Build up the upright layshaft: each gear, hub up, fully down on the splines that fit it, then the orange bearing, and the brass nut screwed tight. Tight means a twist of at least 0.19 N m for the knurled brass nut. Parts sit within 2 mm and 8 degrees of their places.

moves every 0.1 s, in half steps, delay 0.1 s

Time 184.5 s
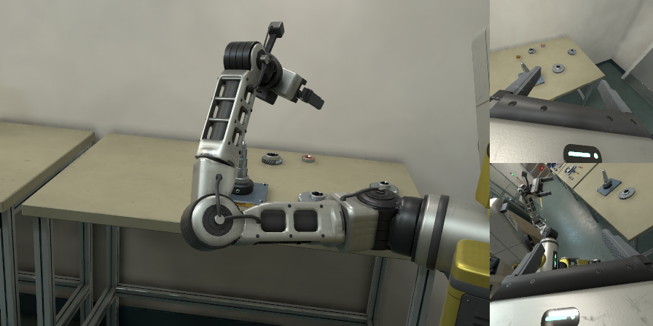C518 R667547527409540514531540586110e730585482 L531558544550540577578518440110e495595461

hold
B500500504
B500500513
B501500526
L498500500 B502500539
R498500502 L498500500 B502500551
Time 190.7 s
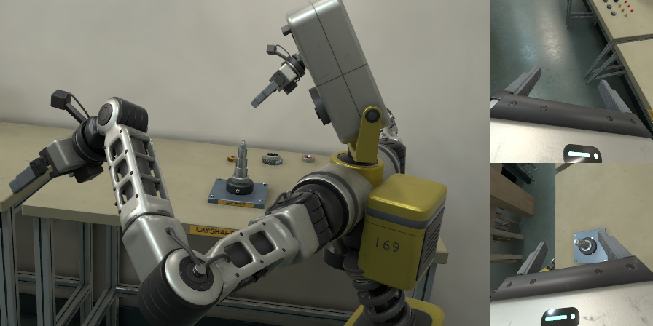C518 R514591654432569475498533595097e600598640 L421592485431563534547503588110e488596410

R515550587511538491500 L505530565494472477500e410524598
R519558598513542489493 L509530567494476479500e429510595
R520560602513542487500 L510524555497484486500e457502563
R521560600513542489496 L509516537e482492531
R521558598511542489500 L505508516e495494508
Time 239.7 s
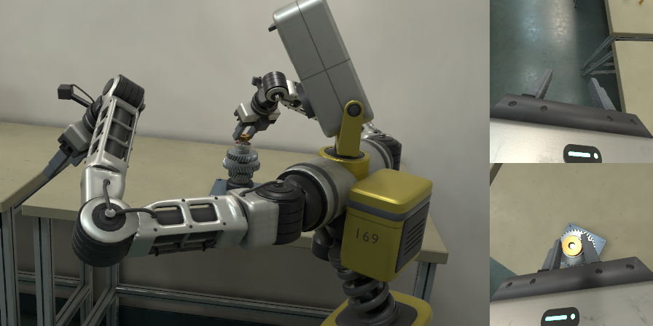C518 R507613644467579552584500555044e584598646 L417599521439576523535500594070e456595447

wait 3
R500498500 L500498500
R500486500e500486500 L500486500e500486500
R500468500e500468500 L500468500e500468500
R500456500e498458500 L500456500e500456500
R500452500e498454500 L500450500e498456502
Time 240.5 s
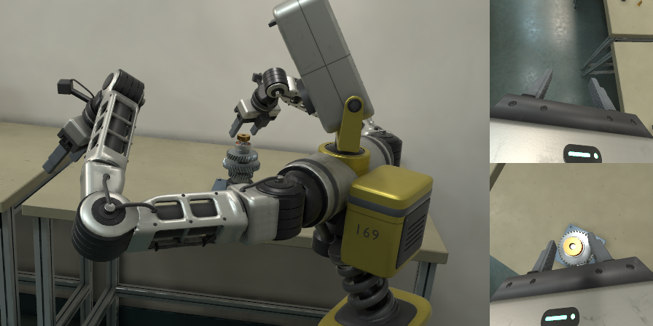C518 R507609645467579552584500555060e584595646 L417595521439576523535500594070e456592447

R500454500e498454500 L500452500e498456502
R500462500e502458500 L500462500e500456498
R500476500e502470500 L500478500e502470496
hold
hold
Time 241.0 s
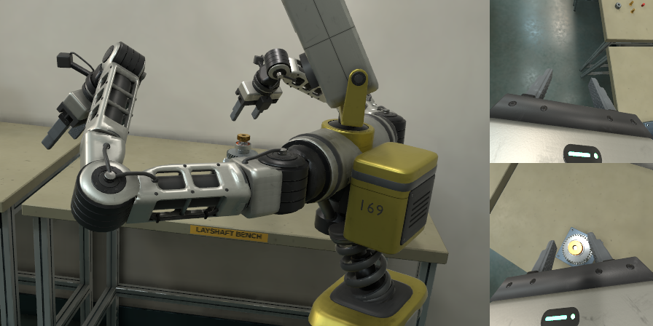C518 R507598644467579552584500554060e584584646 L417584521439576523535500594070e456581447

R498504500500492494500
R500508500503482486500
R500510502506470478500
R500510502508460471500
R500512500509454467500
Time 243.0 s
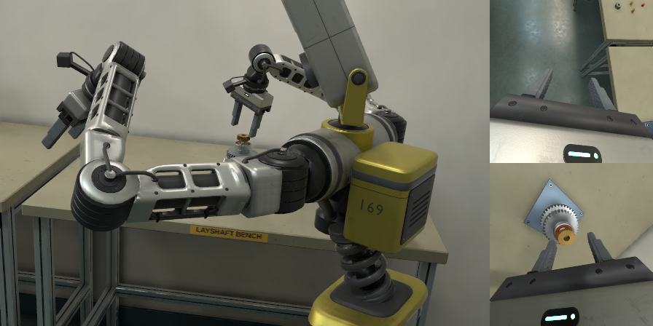C518 R507608644485596522424475560061e581581646 L417584521439576523535500594070e456581447

R500508498497440484496e498480498
R500510498495442484495
R502508500495442484500
R502508498495440488500
R502510498493438487500
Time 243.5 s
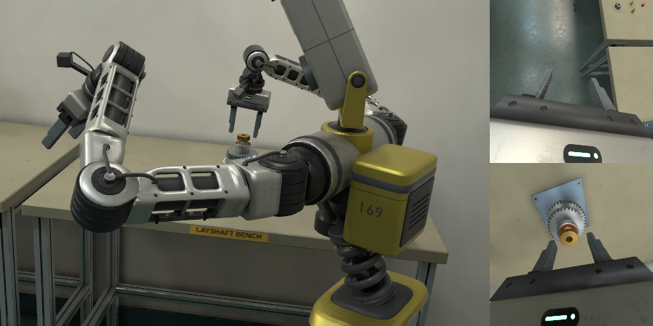C518 R507610643493599512401491509058e579578646 L417584521439576523535500594070e456582447

R500510498493440487500
R500510498491444489500e494496500
R502510498492448493500e500488500
R502510498494460496500e500494500
R500510500496474496500e496502500
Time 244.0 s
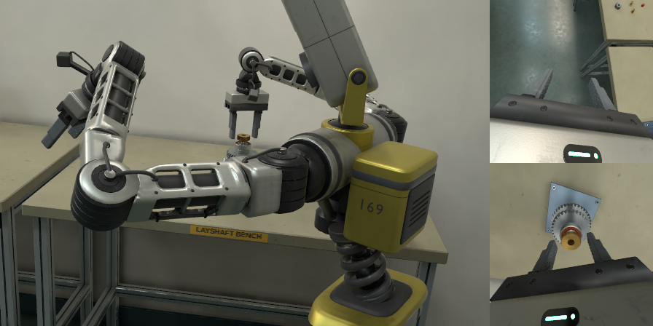C518 R508613643498600503408499460058e578578646 L417584521439576523535500594070e456580447

R500506500498488498500e496502500
R500502500498496500500
hold
hold
R500500500502500500460
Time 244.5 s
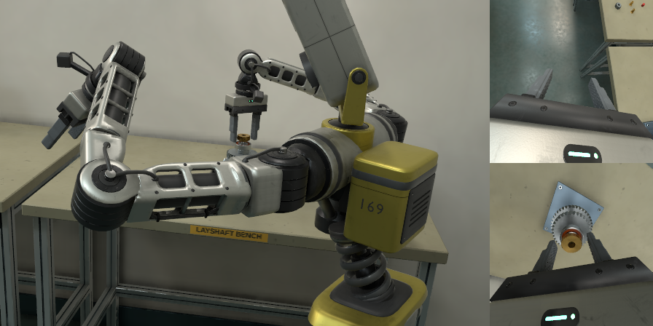C518 R508614643500600500416500445058e577578646 L417584521439576523535500594070e456581447

R500500500502500500460
R500500500500500500462
hold
R500500500500508500500
R500500500500546500500
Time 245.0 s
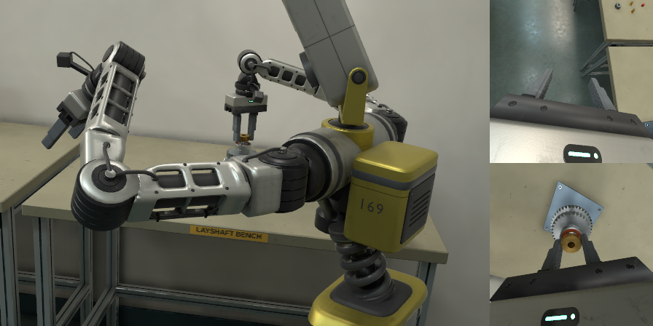C518 R508614643500600500417500445036e577578646 L417584521439576523535500594070e456581447

R500500500500586500500
R500500500500604500500
R500500500500608500500e500496500
R500500500500608500500
R500500500500608500500
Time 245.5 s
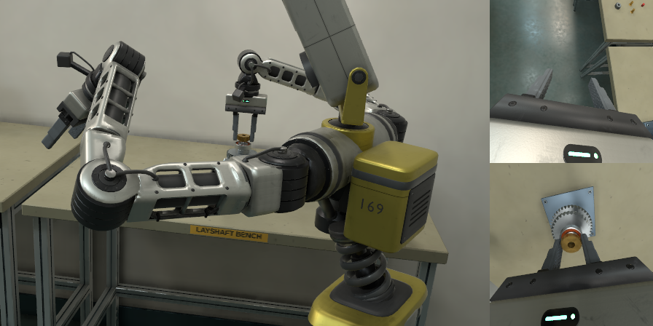C518 R508614643500600500401500517036e578578646 L417584521439576523535500594070e456580447

R500500500500608500500
R500500500500608500500e500494500
R500500500500610500500
R498500500500610500500
R498500500500608500500
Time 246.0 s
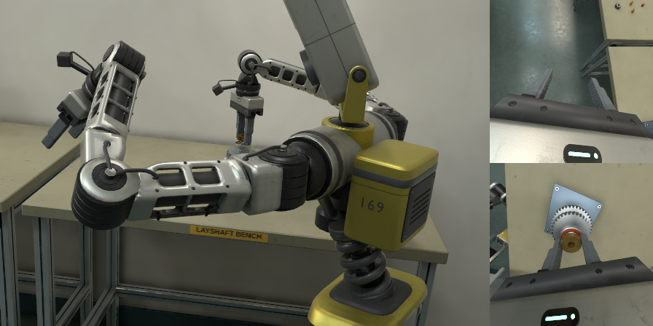C518 R508614643500600500454500589036e578577646 L417584521439576523535500594070e456580447

R498500502500608500500
R498500502500608500500e504490498
R498500502500608500500
R498500502500608500500
R500500502502608500500
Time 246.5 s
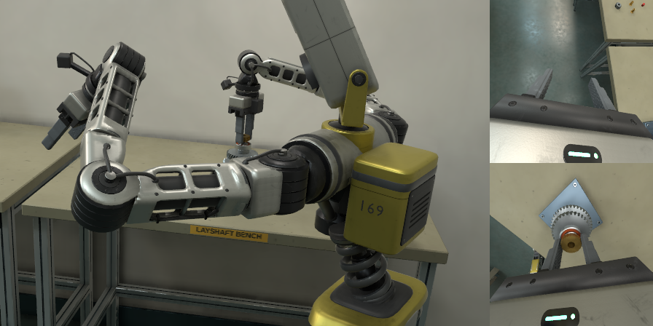C518 R508615642500600500552500585036e578576646 L417585521439576523535500594070e456581447

R500500502502608500500
R500500502500608500500
R500500502500610500500
R500500502500610500500
R500500502500608500500
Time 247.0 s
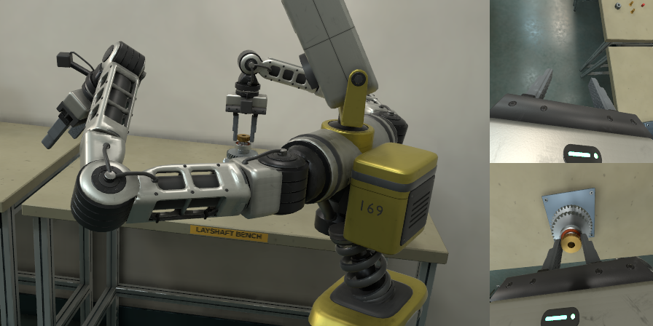C518 R508615642500600500599500489036e578576646 L417584521439576523535500594070e456581447

R500500502500606500500
R500500502500594500500
R500500502500574498500e498494500
R500500502500542498500
R502500502500514500500
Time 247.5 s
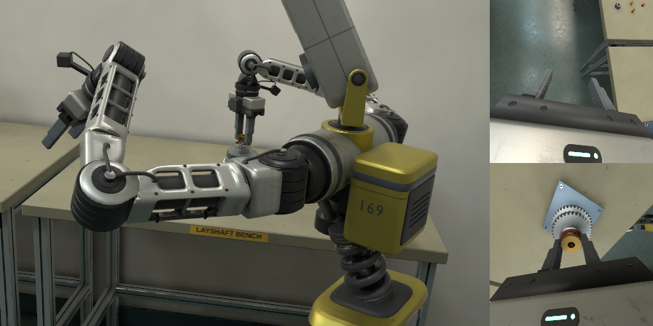C518 R508615642500600500553500415036e578575646 L417584521439576523535500594070e456581447

hold
hold
R500500502500500500515
R500500502500500500511
hold
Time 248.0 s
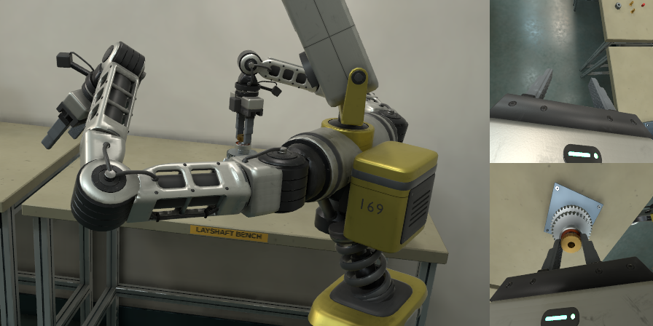C518 R508615642500600500547500412037e578575646 L417584521439576523535500594070e456581447

hold
R500500498500492500500
R500500500500454500500
R500500500500412500500
R500500500500394500500
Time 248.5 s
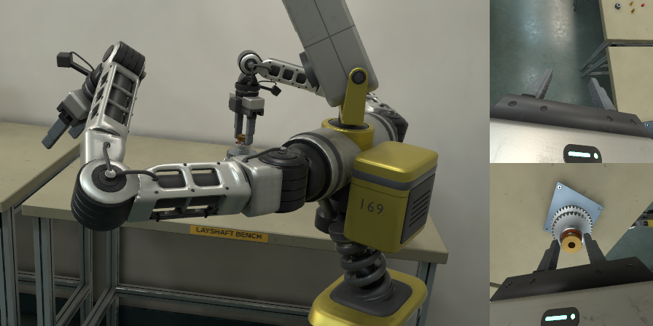C518 R508615643500600500560500420047e578575646 L417584521439576523535500594070e456581447

R500500500500392500500
R500500500500392500500e498498500
R500500500500392500500
R500500498500392500500
R500502498500392500500
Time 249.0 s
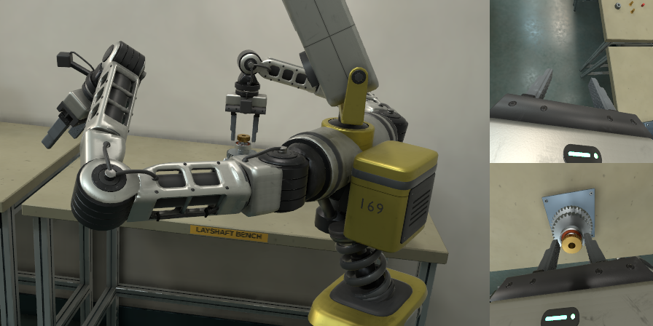C518 R508615643500600500600500499047e578576646 L417584521439576523535500594070e456580447

R500500500500390502500
R500500502500390500500
R500500502500392500500
R500500500500392500500e502498500
R500500500500392500500
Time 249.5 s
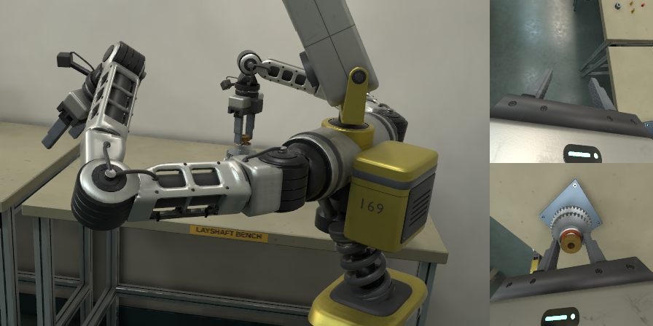C518 R508615643500600500543500590047e578577646 L417584521439576523535500594070e456580447

R500498500500392500500
R500500500500392500500
R500500500500390502500
R500500498500390500500
R500500500500392500500
